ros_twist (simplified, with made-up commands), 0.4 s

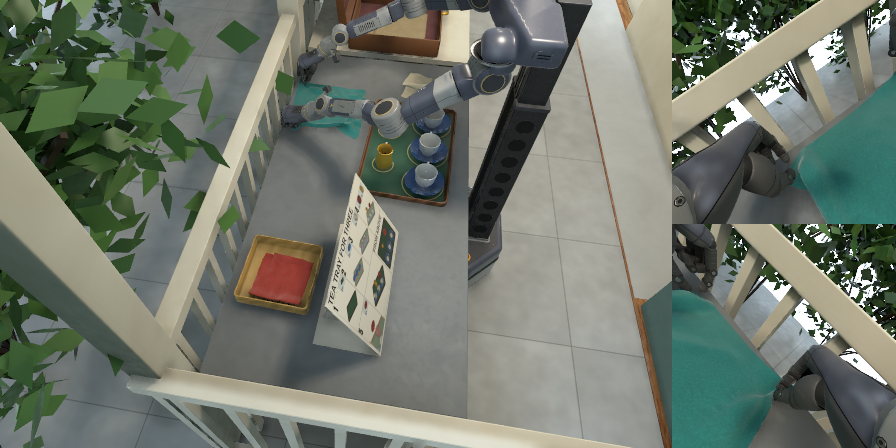R 715 -189 27, 18 7 -98, 91 36 19, 0, tips 14 40 126, 16 52 126, 6 44 67, -10 41 60, -21 40 54. L 715 62 18, 23 -17 -96, -96 12 -25, 2, tips 15 -35 124, 16 -60 125, 6 -43 74, -10 -40 66, -22 -39 60. Base. Camera 313 1353 1270, 10 -56 -82, -98 -17 0

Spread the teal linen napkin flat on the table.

right_twist: {linear: {x: 0.000, y: 0.000, z: 0.000}, angular: {x: 0.00, y: 0.00, z: 0.00}}
right_gripper: {position: 0.000}
right_thumb: {thumb_x: 0.000, thumb_y: 0.000, thumb_z: 0.000}
right_index: {index_x: 0.000, index_y: 0.000, index_z: 0.000}
right_middle: {middle_x: 0.000, middle_y: 0.000, middle_z: 0.000}
right_ring: {ring_x: 0.000, ring_y: 0.000, ring_z: 0.000}
right_little: {little_x: 0.000, little_y: 0.000, little_z: 0.000}
left_twist: {linear: {x: 0.005, y: 0.003, z: 0.001}, angular: {x: 0.00, y: 0.00, z: 0.00}}
left_gripper: {position: 0.005}
left_thumb: {thumb_x: -0.002, thumb_y: 0.002, thumb_z: 0.002}
left_index: {index_x: -0.002, index_y: 0.002, index_z: 0.000}
left_middle: {middle_x: 0.000, middle_y: 0.000, middle_z: 0.000}
left_ring: {ring_x: 0.000, ring_y: 0.000, ring_z: 0.000}
left_little: {little_x: 0.000, little_y: 0.000, little_z: 0.000}
cmd_vel: {linear: {x: 0.000, y: 0.000}, angular: {z: 0.000}}
